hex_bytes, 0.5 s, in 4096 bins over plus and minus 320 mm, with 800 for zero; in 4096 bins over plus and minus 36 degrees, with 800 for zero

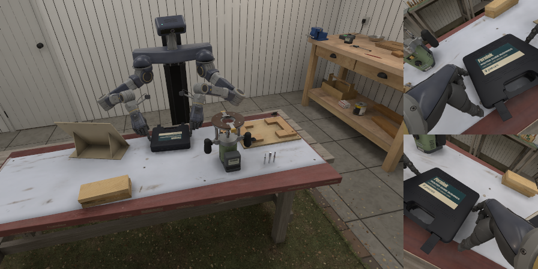R -346 727 1142, 25 95 16, 25 9 -96, 64, tips 15 -8 124, 15 100 125, 7 44 74, -10 40 66, -22 39 60. L -107 727 1173, -29 95 8, -4 -10 99, 68, tips 15 8 124, 15 -106 123, 6 -44 74, -10 -41 66, -21 -40 59. Base. Camera 774, -3 55 84, 100 6 0

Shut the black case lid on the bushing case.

7F37FD8308008008005418008008008008008008008008008008008008008008007F280082E7FB7FA7F64BB80080080080281880F800800800800800800800800800800800800
